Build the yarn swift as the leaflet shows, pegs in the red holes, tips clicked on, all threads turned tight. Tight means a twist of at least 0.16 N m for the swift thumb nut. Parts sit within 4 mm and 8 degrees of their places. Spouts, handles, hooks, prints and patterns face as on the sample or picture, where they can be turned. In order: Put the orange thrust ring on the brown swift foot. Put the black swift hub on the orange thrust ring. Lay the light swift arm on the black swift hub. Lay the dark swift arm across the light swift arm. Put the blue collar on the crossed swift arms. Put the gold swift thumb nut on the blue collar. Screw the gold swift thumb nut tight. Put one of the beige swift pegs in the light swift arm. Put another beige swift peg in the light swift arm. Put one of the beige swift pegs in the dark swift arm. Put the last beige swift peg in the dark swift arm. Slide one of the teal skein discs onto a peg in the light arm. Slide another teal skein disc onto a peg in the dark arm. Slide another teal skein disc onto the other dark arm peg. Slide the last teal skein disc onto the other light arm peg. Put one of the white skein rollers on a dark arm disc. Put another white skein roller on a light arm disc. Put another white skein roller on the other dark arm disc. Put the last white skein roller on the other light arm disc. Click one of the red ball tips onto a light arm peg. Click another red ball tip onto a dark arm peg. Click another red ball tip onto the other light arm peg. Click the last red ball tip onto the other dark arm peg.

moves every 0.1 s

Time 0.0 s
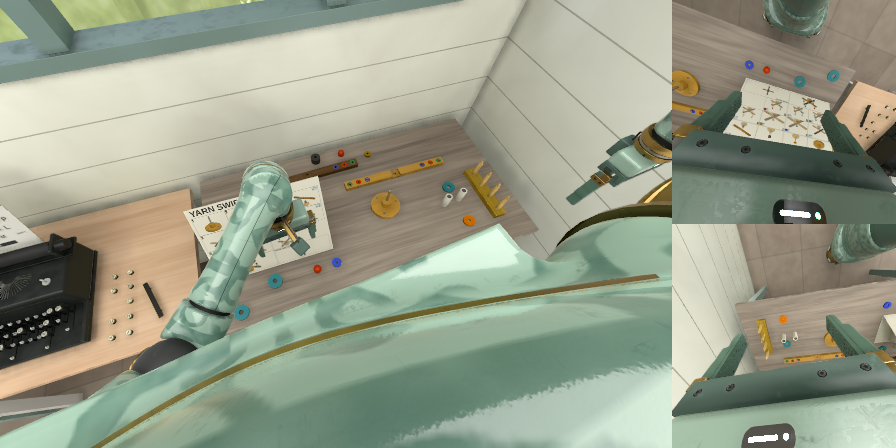C562 R640629334500600499408500461110e622574264 L472649313500600500408501461110e444607247

hold
Le495499502
Le487497505
Le483496507
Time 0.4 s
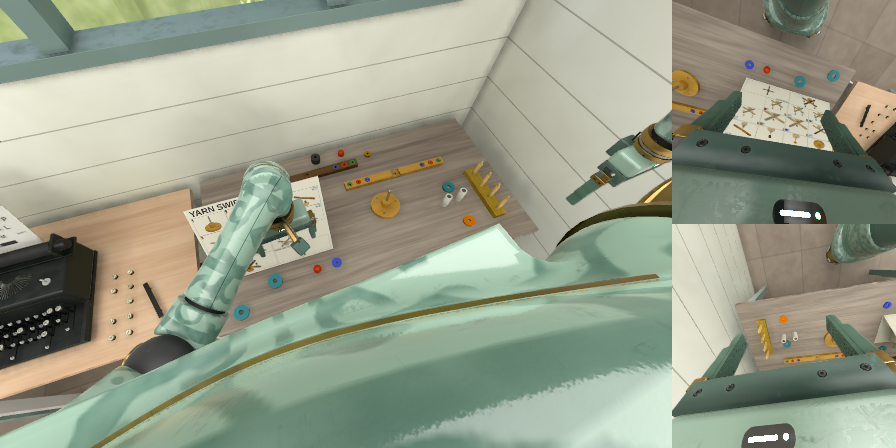C562 R640629334500600499408500461110e622574265 L472649313500600500408500461110e441606248

hold
hold
R500499499
hold
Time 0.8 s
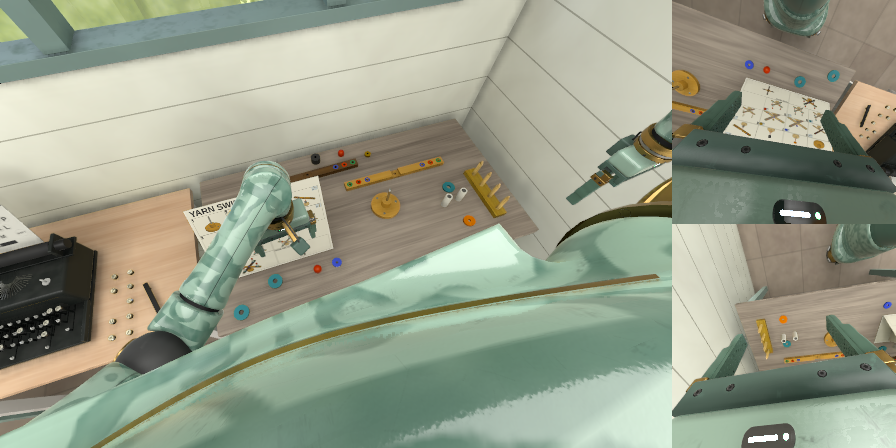C562 R640629334500600499408500461110e622574265 L472649313500600500408501461110e439606250

hold
hold
B499498503
B498492509
B496484517
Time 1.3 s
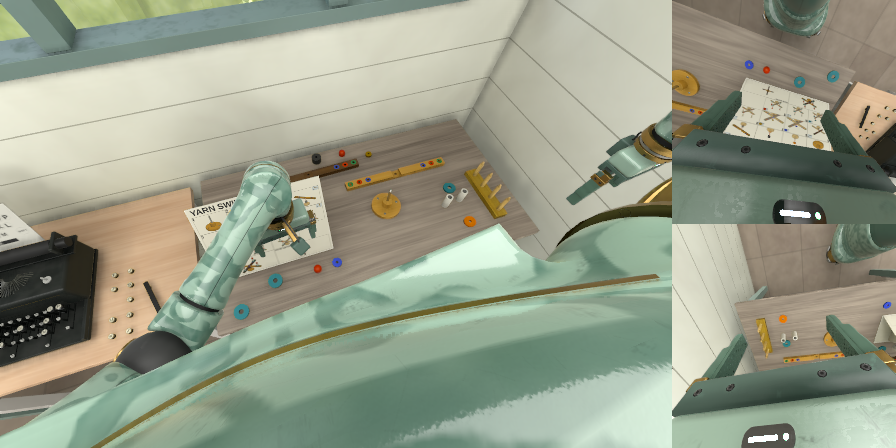C562 R640628334500600499408500461110e623574265 L472649313501600500408501461110e440606250

L502499500 B494478523
B492474528
B492471531
B492470532
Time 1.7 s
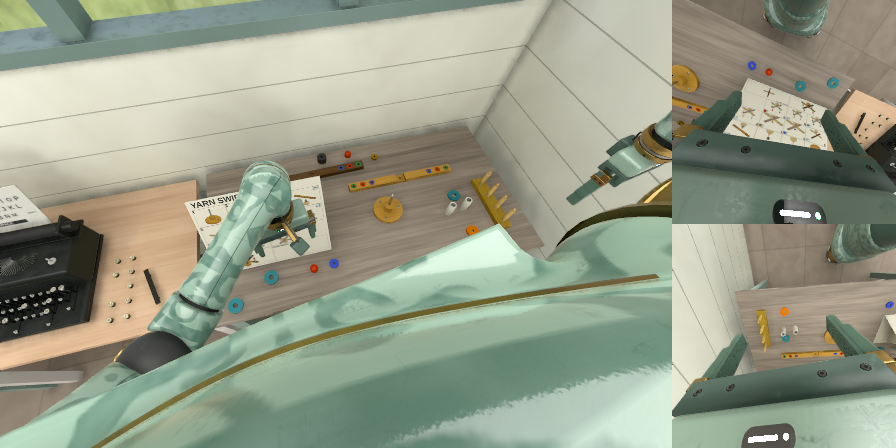C562 R640629334500600499408500461110e622574265 L471649313500600500408500461110e438606250

B493473530
B494477526
B495482520
B497488513
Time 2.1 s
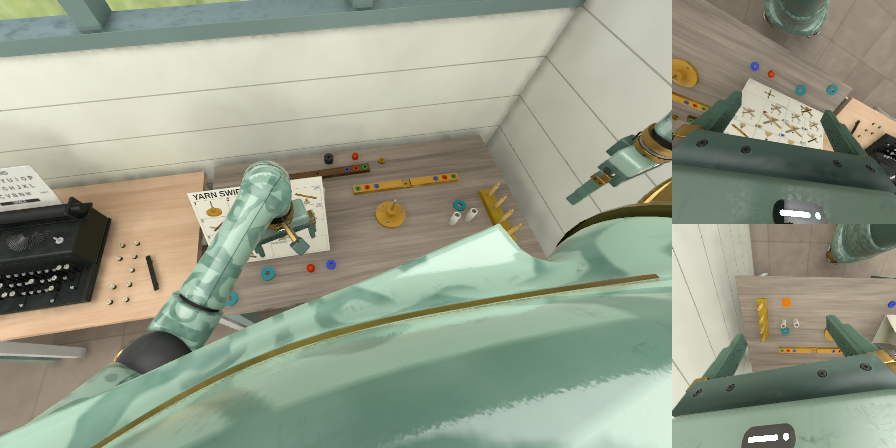C562 R640629334500600499408499461110e622574264 L471649313500600500408500461110e438606249

hold
hold
hold
hold
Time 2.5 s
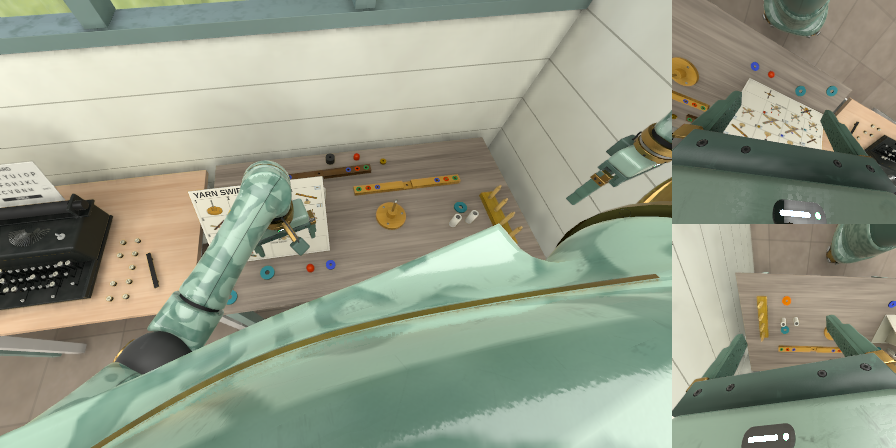C562 R640629334500600499408500461110e623574264 L472649313501600500408501461110e439606249

hold
hold
hold
hold
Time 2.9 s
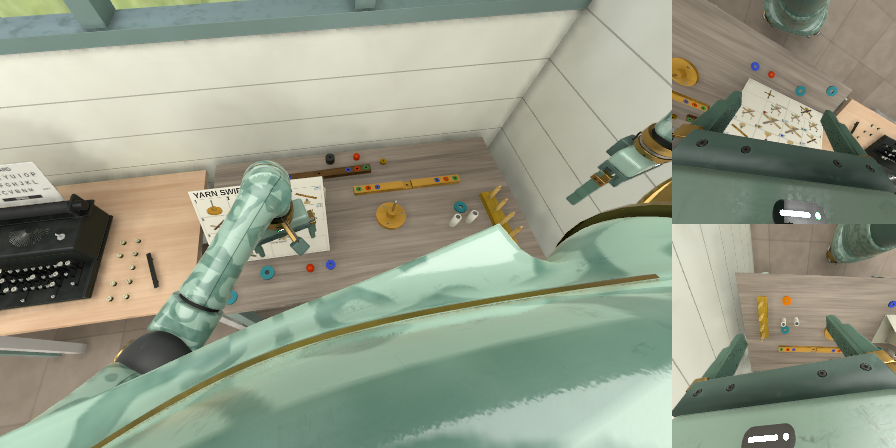C562 R640629334500600499408500461110e622574264 L471649313500600500408500461110e438606249

hold
hold
hold
R498500501500499500500
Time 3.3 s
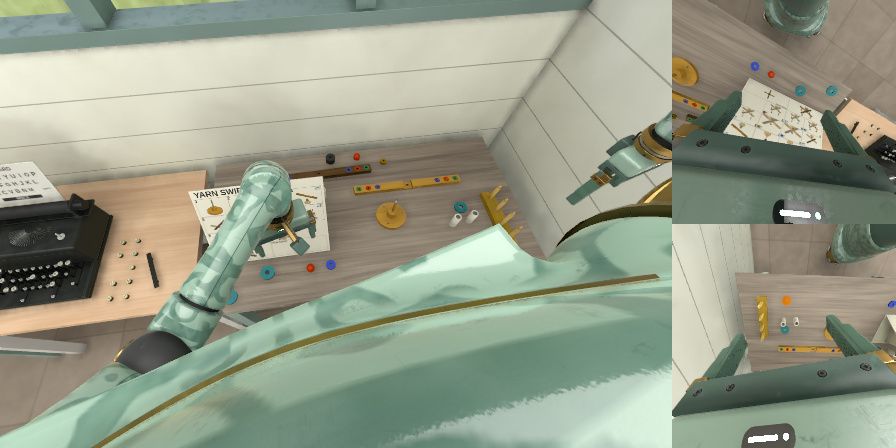C562 R640629334500600499408500461110e622574264 L472649313501600500408501461110e439606249

R493500505501497500500
R487500511501494501500
R480501516502491501500
R473501521503488502500e495506513
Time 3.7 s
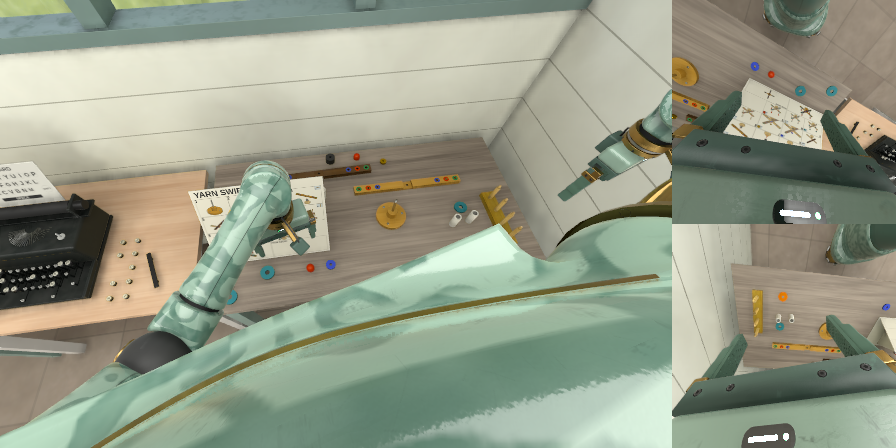C562 R635629339499600501411500454110e622574267 L472649313500600500408501461110e439606250

R467500525503484502500e493508517
R461498529504481502500e493506520
R455495532505479501500e493504522
R449492533506476501500e492503524
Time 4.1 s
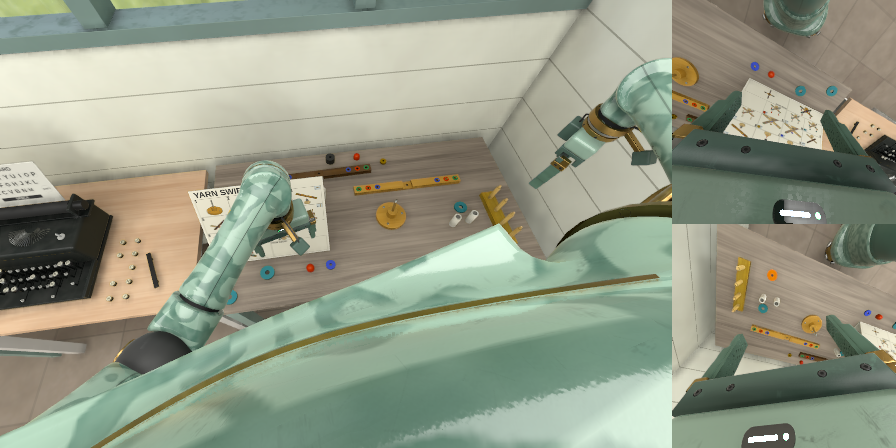C562 R618628351496600506427501432110e619577276 L472648313500600500408500461110e439606249

R445488533507474501500e491501526
R443484533508472500500
R440481532509470499500
R439478529510469498500
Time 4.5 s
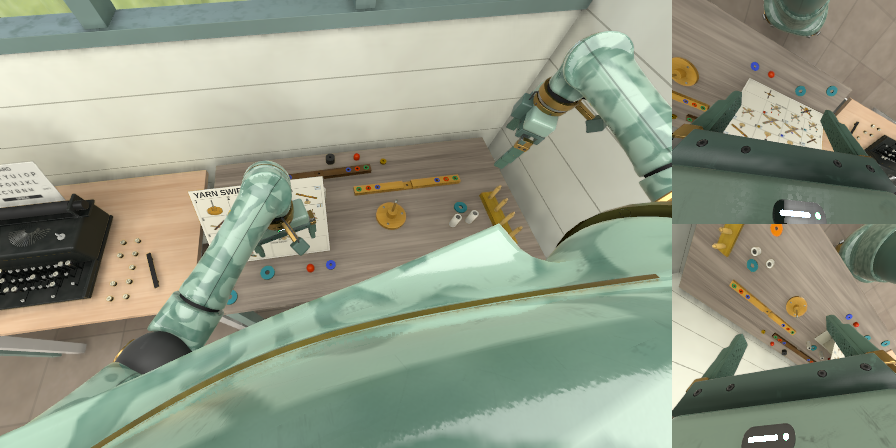C562 R594623365493599514461510409110e615576287 L472649313500600500408500461110e439606249

R439474526510468497500e490491530
R441472522511467495500e492485529
R445470517511467494500e493482527
R449470512511467493500e493481525
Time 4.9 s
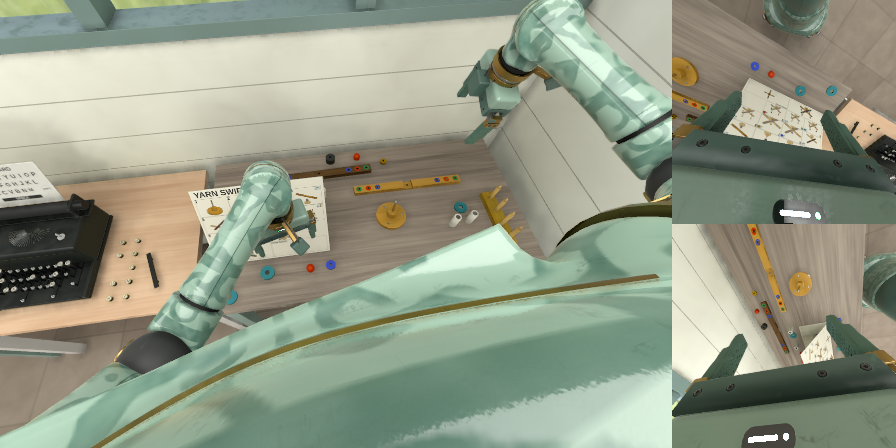C562 R569611375491597525509525404110e611571300 L472649313500600500408500461110e439606249

R454470508511468491500e494479523
R460471504511469490500e495477520
R466474500510470490500e497476516
R472476498509471489500e499475513
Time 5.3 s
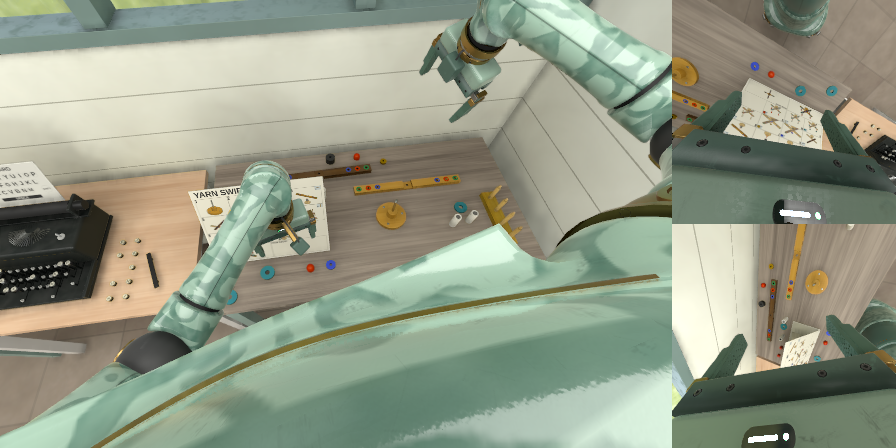C562 R554601377492594534550534420110e609561309 L472649313500600500408500461110e439606249

R478479495509473488500e499475511
R484481494508475488500e502474507
R489485492507477488500e503476504
R493487491506479488500e504476502
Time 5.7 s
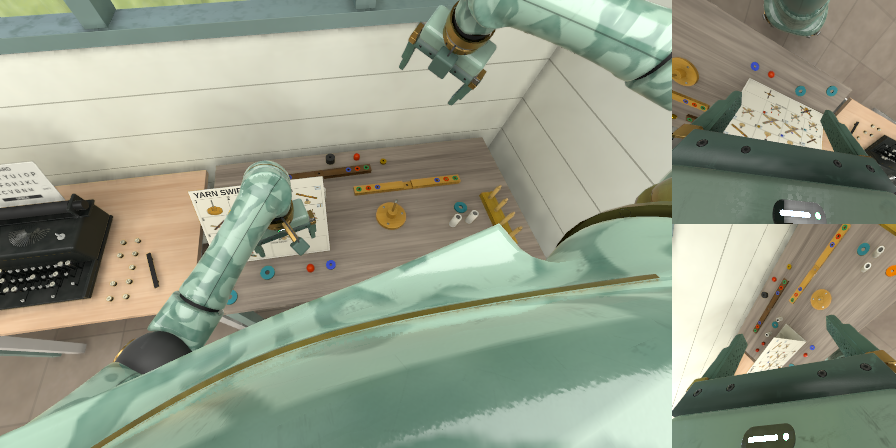C562 R545591375494590544584528454110e609551313 L472649313501600500408501461110e439606249

R496490491505481489500e504480500
R499492491504482490500e503482499
R501494490503484490500e505484497
R503495490502486491500e504486497
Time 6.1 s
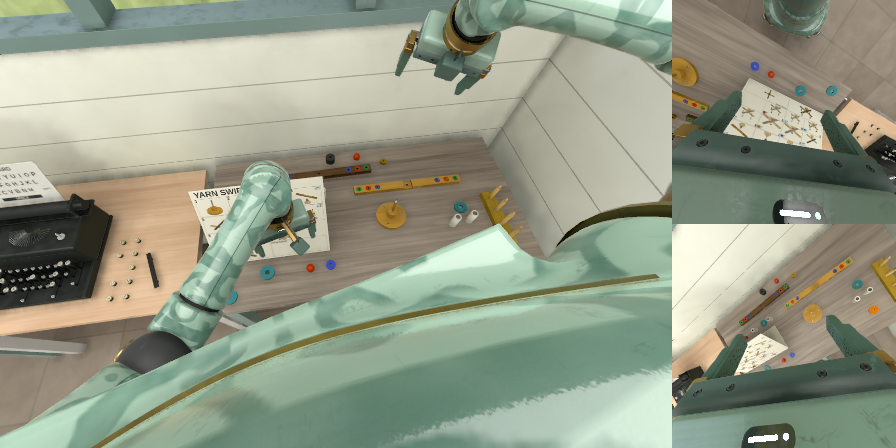C562 R544588372496588548597515481110e611543312 L472649313500600500408501461110e439606249

R503497490502488492500e505487496
R503498491501489493500e505490496
R503498492501491494500e504492497
R503499493501493495500e504494497
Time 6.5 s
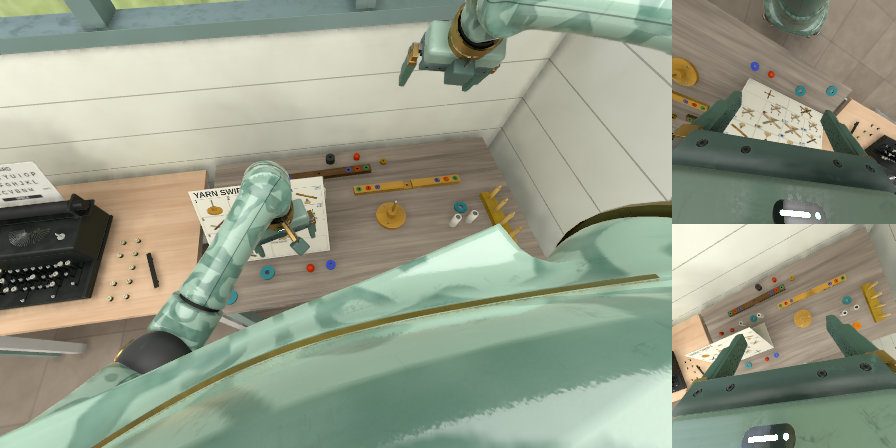C562 R545587368497587550600505497110e613538310 L472649313500600500408500461110e439606249

R502499494501494497500e503496497
R502500495500495498500e503497498
R502500496500497498500e502498499
R501500498500498499500e501499499
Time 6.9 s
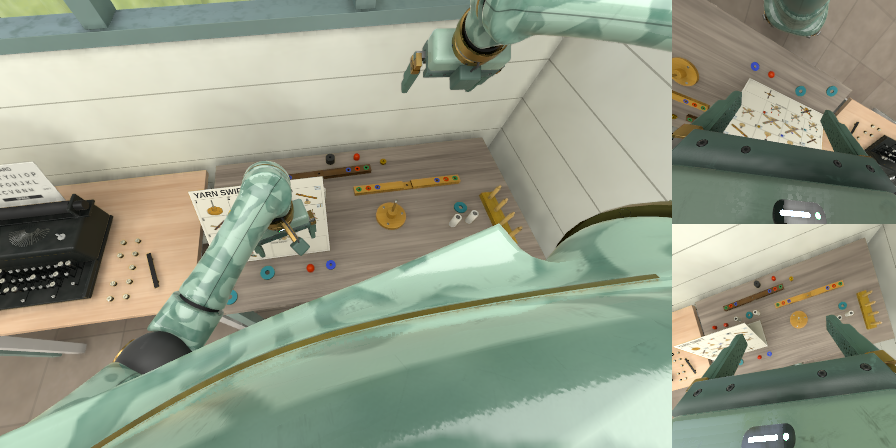C562 R546587366497586550600500505110e614537309 L472649313501600500408501461110e439606249

R500500499e500500500
Re500500500
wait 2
L499499500
L496498501501502501500
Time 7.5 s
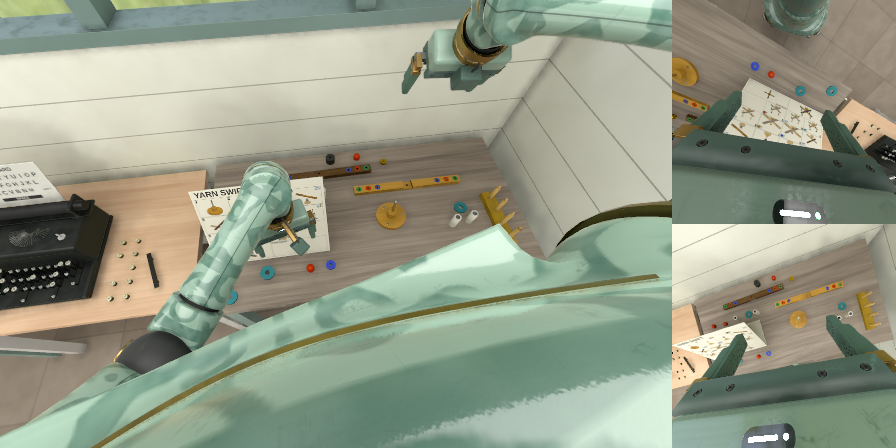C562 R546587366497587550600500505110e614537309 L472649313501600500408501461110e439606249

L491497504502506502500
L485494508503511502500
L479491511504515503500e478495507
L473488513505518505500e471492508
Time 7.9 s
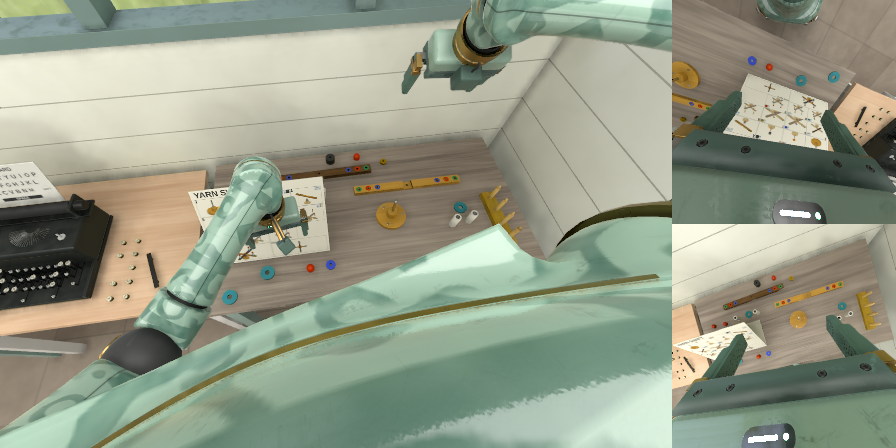C562 R546587366497587550600500505110e614537309 L465646316497600505403499475110e433604251

L467486515506522507500e467489508
L462482516506526509500e463485508
L457479515505529511500e459481507
L452475514504532512500e455476506
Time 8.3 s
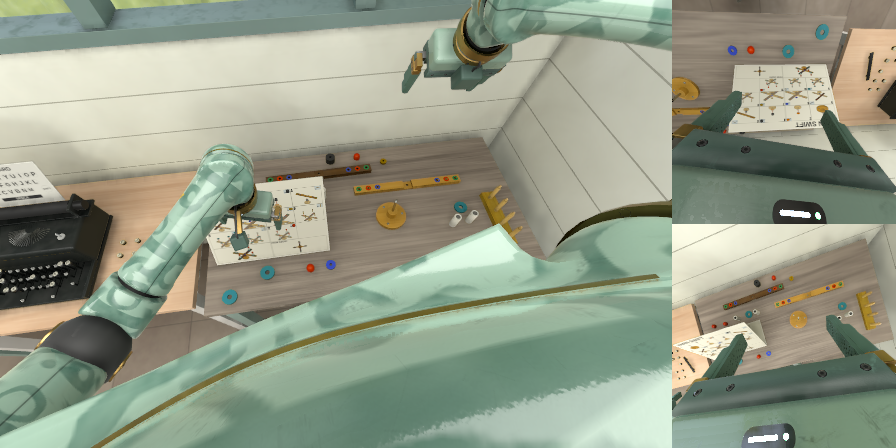C562 R546587366497587550600500505110e614537309 L452640322489598515401488507110e417598254

L450472512502534514500e453471504
L447469510500536516500e452467502
L444466506498537517500e451462498
L443464501497537518500e452458493
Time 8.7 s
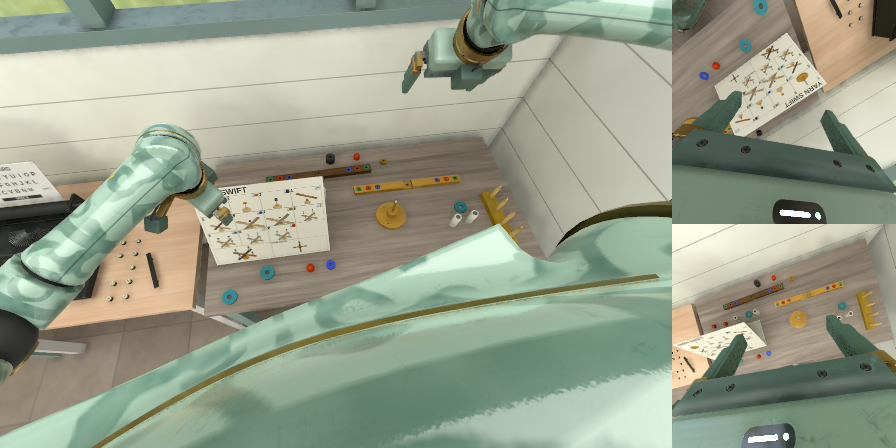C562 R546587366497587550600500505110e614537309 L427626327477594527427465559110e396584255

L444462496495536519500e455456487
L444462491493535519500e458454482
L445462486491534518500e462453477
L448462481489532518500e466455472
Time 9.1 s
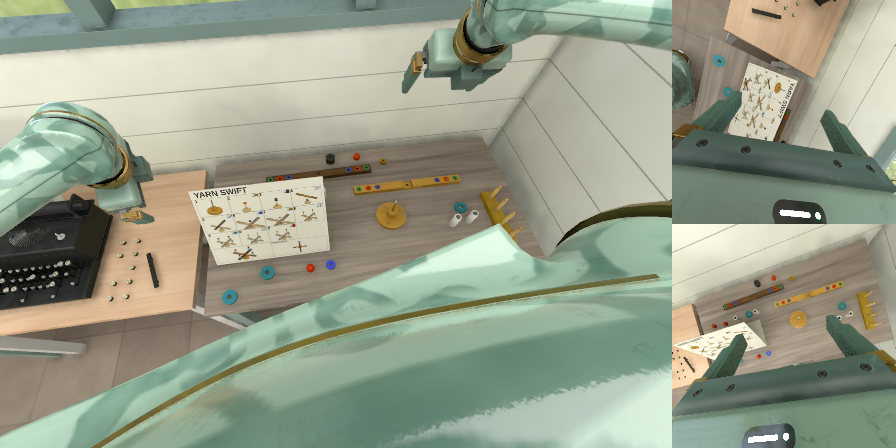C562 R546587366497587550600500505110e614537309 L403610324468589533478459589110e378564247

L452464476489531517500e472456469
L457466473488529515500e476460464
L462469471489526513500e482464463
L467473469489525511500e486470460
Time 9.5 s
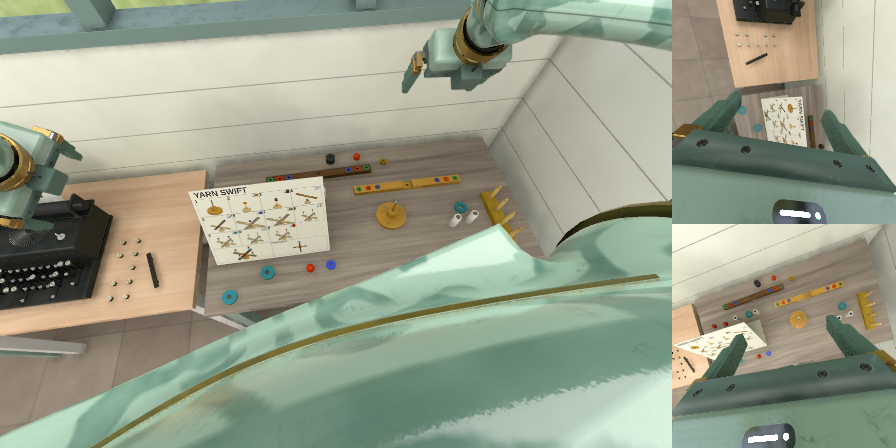C562 R546587366497587550600500505110e614537309 L384595313462586535526474593110e367547232

L473476469490523510500e490476460
L479479471491520508500e493480462
L484484473492518506500e496484466
L487487476493516505500e498490469
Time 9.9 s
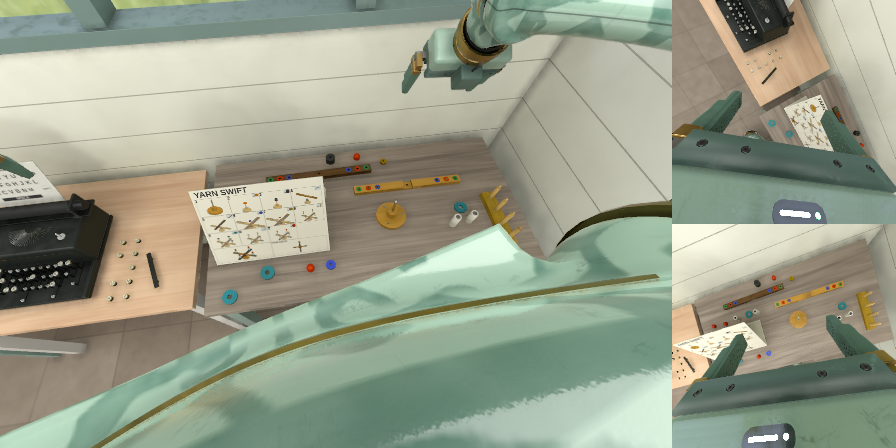C562 R546587366497587550600500505110e614537309 L374586301463586535557491582110e364538215

L491489479495514504500e499494473
L494491482496512503500e501495477
Re500499500 L496494486497509502500e501495483
L498496490498506501500
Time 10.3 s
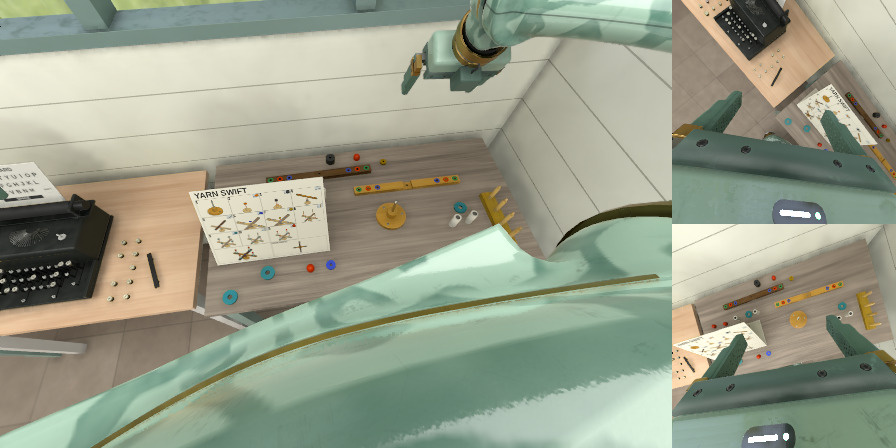C562 R546588366497587550600500505110e614537309 L371583293465586537571499571110e364536205

L499498494499503501500
L499499498499501501500
hold
hold
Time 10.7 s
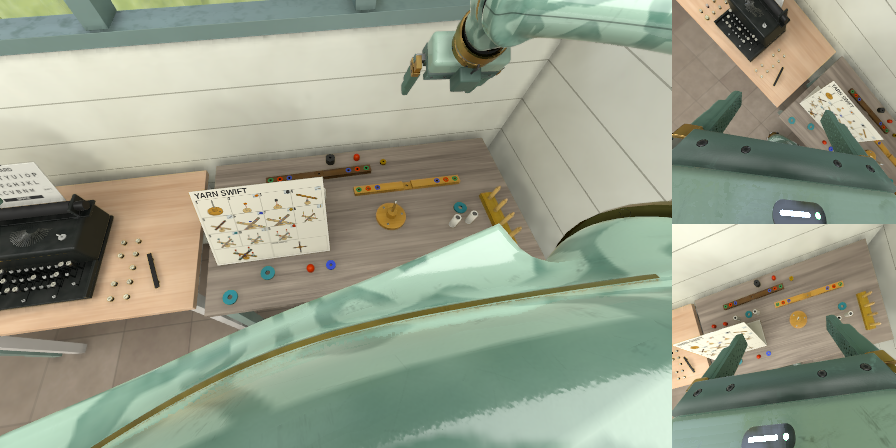C562 R546588366497587550600500505110e614537309 L370583291466587536573500568110e364536203

hold
Re500500501 Le501500499
R500501499e499501501 L500501499e500502499
R500504500e500506501 L500505499e500507499
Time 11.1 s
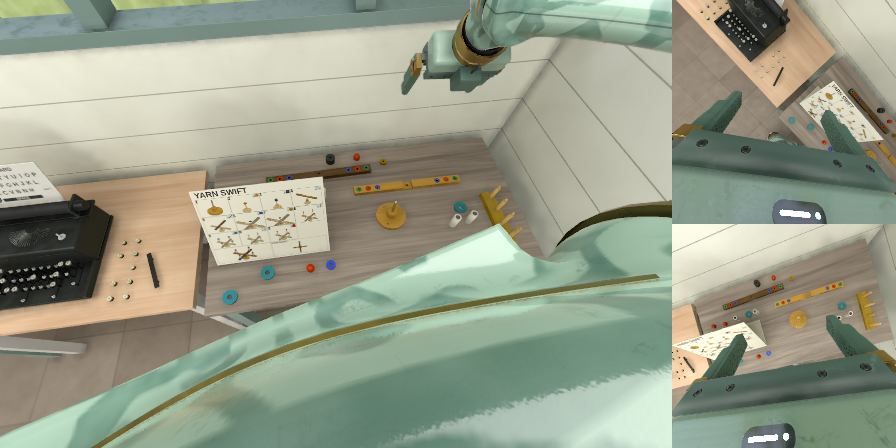C562 R546587366497587550600500505110e614537309 L370583291465586536573500568110e364536203

R500508500e500512500 L500509500e500512500
R500512500e500516500 L500512500e499515500
R501515500e500519500 L501515500e499518500
R501519500e500522500 L501519500e500523500
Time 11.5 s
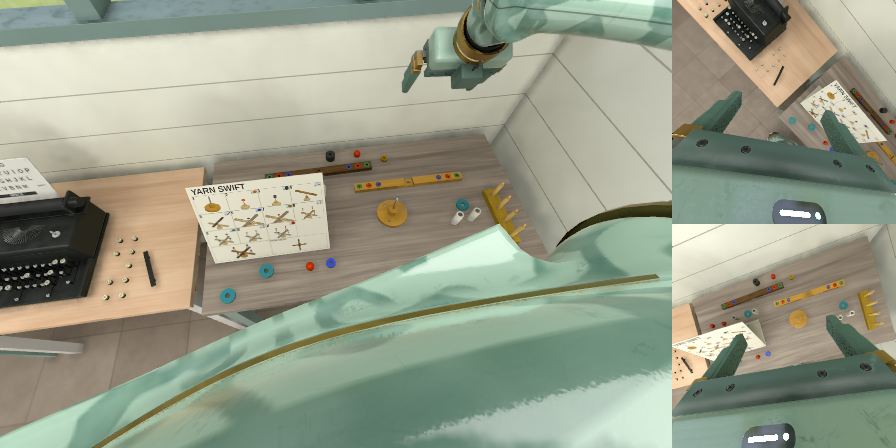C562 R546586366497587550600500505110e614537309 L370582291466587536573500568110e364536203

R500522499e500526501 L500521500e500526500
R500525500e499528501 L500525499e500528499
R500528500e499529501 L500528499e500529499
R500529500e499528501 L500530500e500528499
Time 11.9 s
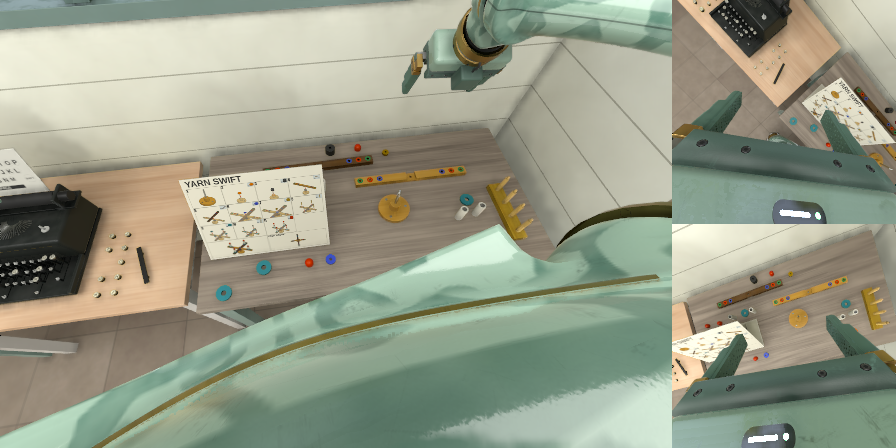C562 R546587366497587550600500505110e614539309 L370583291466587536573500568110e364538203

R500527499e500526500 L500527500e500526500
R500523499e500525500 L500523500e500525500
R500521500e500525500 L500521500e500525499
R500522500e499524501 L500521499e500524499
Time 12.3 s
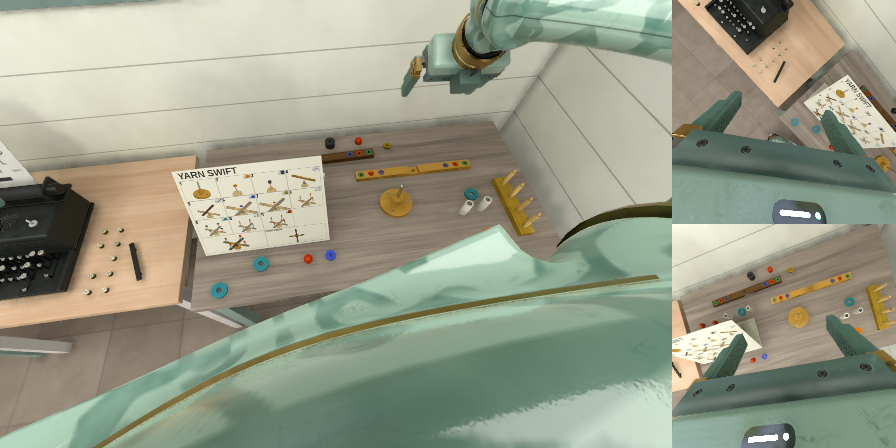C562 R546588365497587550600500505110e614540308 L370584291466587536573500568110e364539203

R500522500e500524501 L500522500e500524499
R501522500e500524500 L500523500e500524500
R501523499e500524500 L500523500e500524500
R500523499e500524501 L501523500e500524500
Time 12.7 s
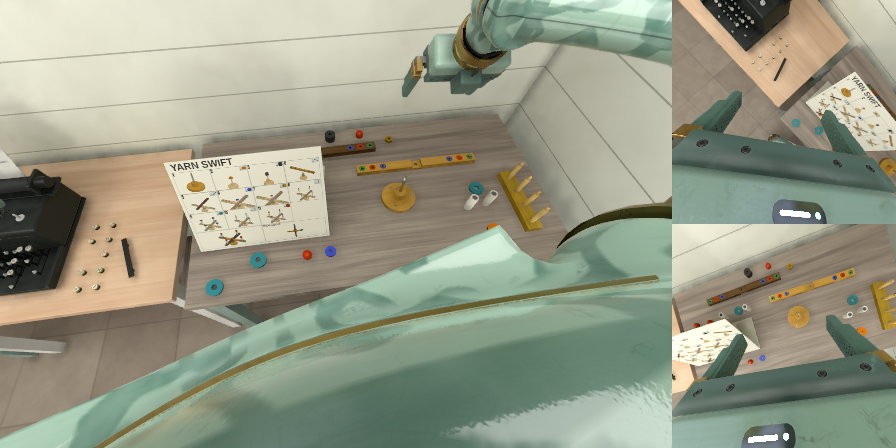C562 R547588365497587550600500505110e614540308 L370584291466587536573500568110e364539203

R500523500e499525501 L501523500e500524500
R500522500e499524501 L500522500e500524500
R500520500e499522501 L500520500e500523499
R500519500e500520501 L500519499e500520499
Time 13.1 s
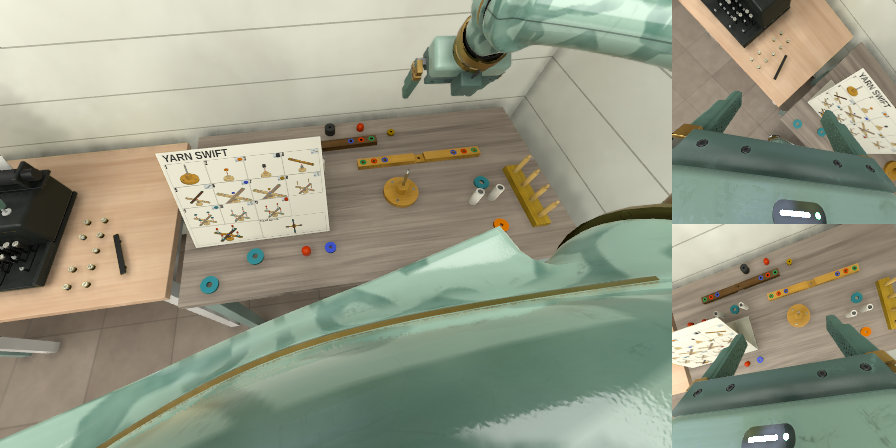C562 R547589365497587550600500505110e615541308 L371584290466587536573500568110e365540202

R500521499e500521501 L500521499e500521500
R500522499e500523501 L500522500e500523500
R500520500e500523501 L500520500e500523500
R501520501e500522501 L500520500e500522500
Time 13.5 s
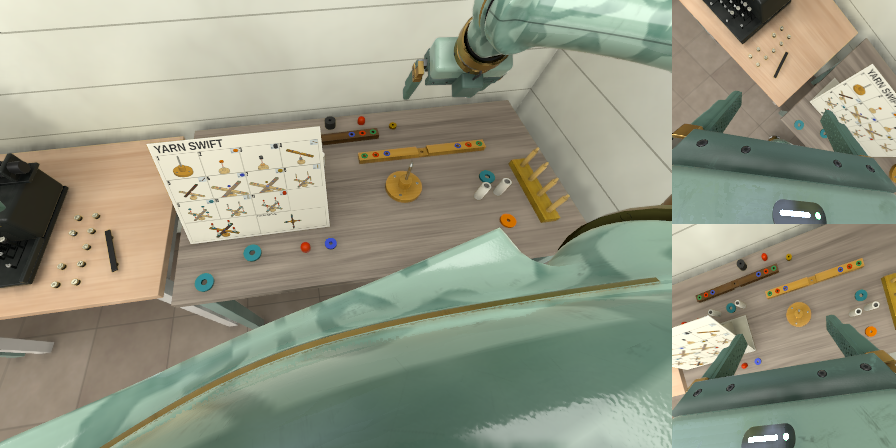C562 R547588364497587550600500505110e615541307 L371584289466587536573500568110e365541201

R501521500e500523501 L500521500e499522500
R500522499e499523501 L500522500e499523500
R500523499e499523502 L500522499e499524500
R500522500e499524502 L500522499e499524500
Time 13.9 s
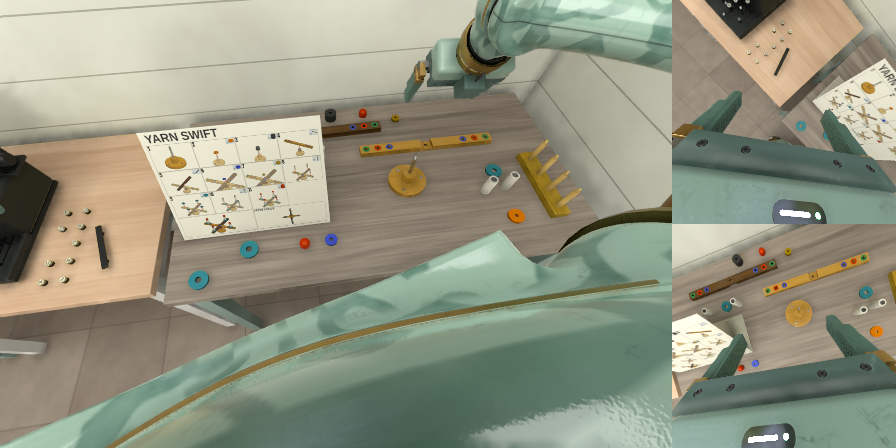C562 R547588363497587550600500505110e616542306 L372584288466587536573500568110e365541200

R500522500e500524502 L500522500e499524500
R501522500e500524501 L500523500e499524500
R501522500e500524501 L500523500e499524500
R500521499e500523502 L500520500e499523500
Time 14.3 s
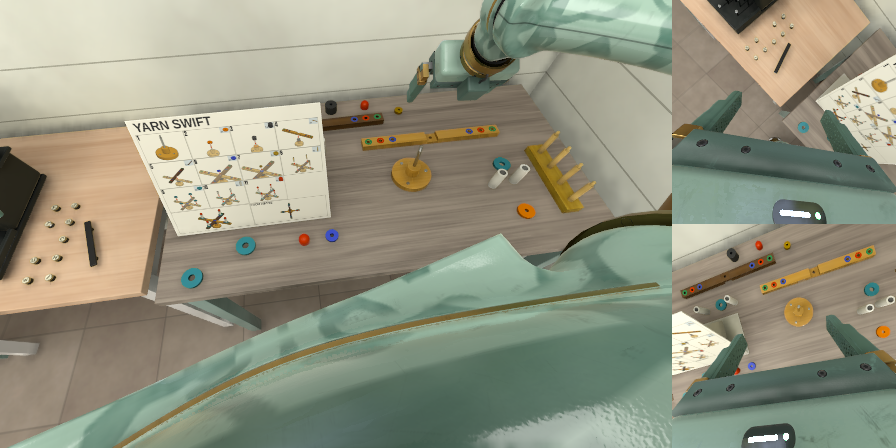C562 R548588361497587550600500505110e617542305 L372584287466587536573500568110e365541199

R500518499e499523502 L501518499e499523500
R500515500e499521502 L500515499e499521501
R500512500e499516502 L500511500e500516501
R500507500e499510501 L500507500e500510500
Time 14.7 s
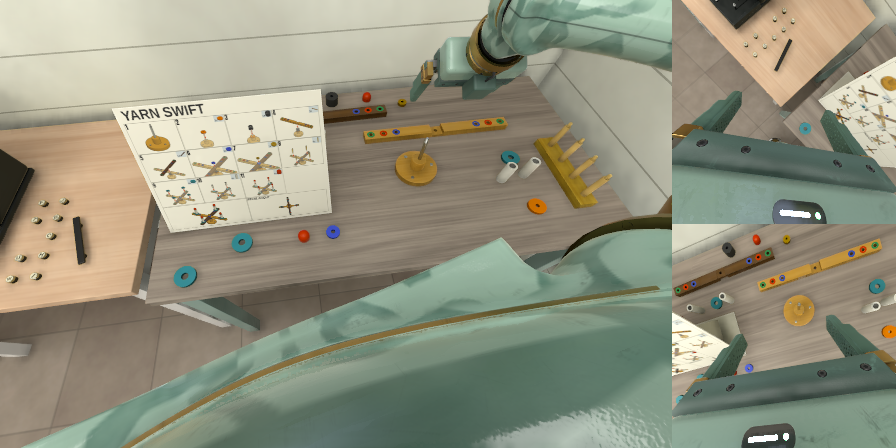C562 R549586359497587550600500505110e617542303 L373581285466587536573500568110e366541197

R500504499 Le500505500
hold
hold
R502501500500501499460
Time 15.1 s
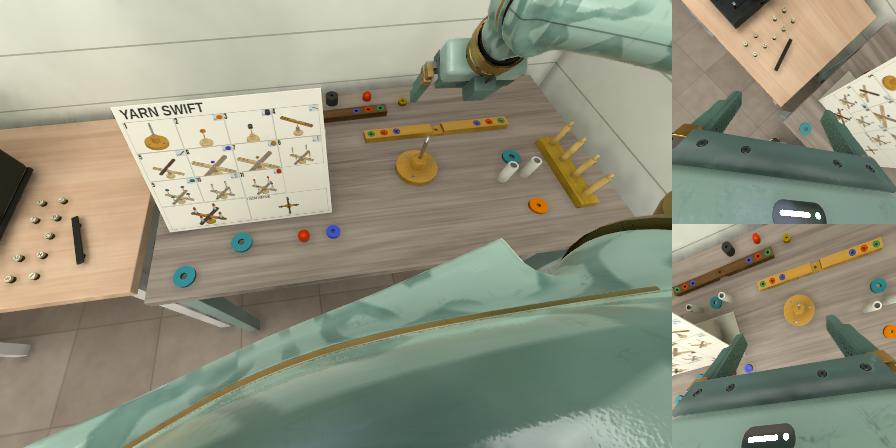C562 R549586359497587550600500505110e617543303 L373582284466587536573500568110e366542197

R510507499500503499460 L501501500
R520515497500506500461
R531522496500509500500
R538527495500512500500
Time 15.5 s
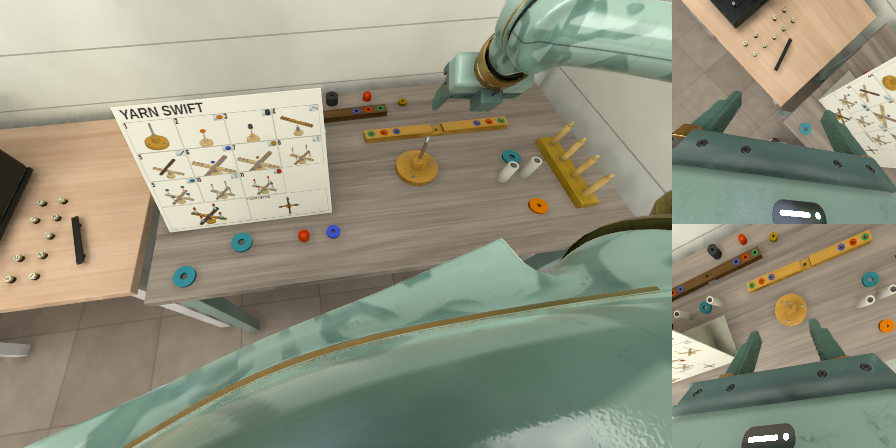C562 R557592358502587550600500497066e621541298 L373582285466587536573500568110e366542197

R542529495500513500500
R543530495500513500500
R543530495500513500500
R543531495500513500500
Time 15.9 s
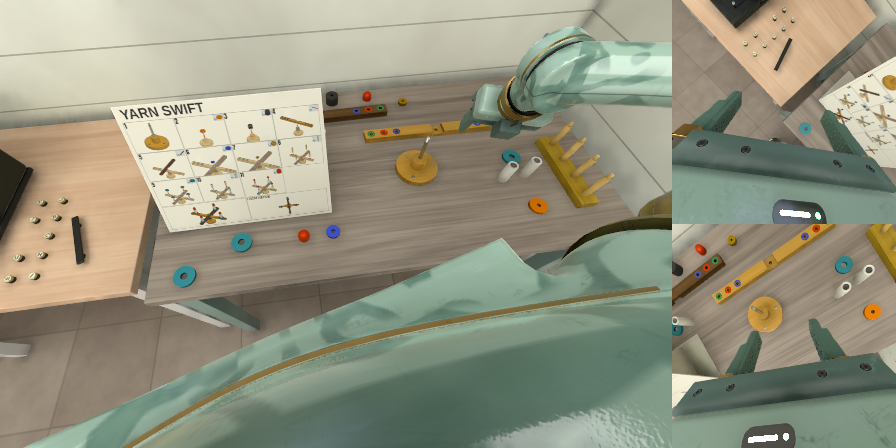C562 R575605356511587549597500478066e626535290 L373582285466587536573500568110e366542197

R543531494500513500500
R542530494500513500500
R543530494500514500500
R543530494500514499500
